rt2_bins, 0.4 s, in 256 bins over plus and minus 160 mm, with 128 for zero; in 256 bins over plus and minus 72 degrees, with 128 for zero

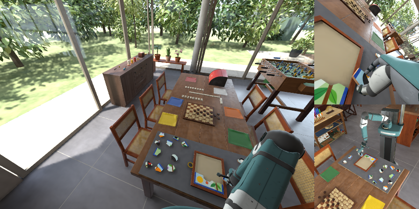R 400 -280 833, -10 -4 -99, 83 -55 -6, 24, tips 16 19 124, 15 72 125, 6 45 64. Base. Camera 26 183 1744, 79 9 -61, 11 -99 0

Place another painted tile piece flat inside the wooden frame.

0 150 194 128 132 131 146 230 128 128 128 128 128 128 128 128 128 128 128 128
